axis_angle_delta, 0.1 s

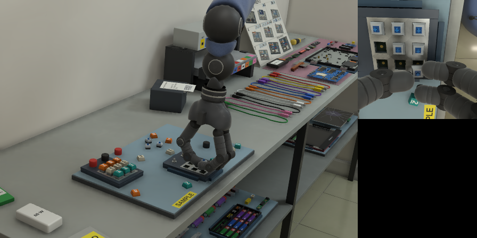R 562 135 47, 2 10 -99, -100 6 -1, 4, tips 0 -15 159, 15 14 161, -15 8 158. Base. Camera 38 1236 654, 44 -82 -37, -86 -50 7

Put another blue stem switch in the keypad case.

position: 0.0 -0.1 0.0; rotation: 0.15 0.21 -0.97 0.2; gripper: 0.0; thumb: 0.0 0.5 -0.3; index: 0.0 -0.6 -0.3; middle: 0.0 0.0 0.0
base: 0.0 0.0 0.0
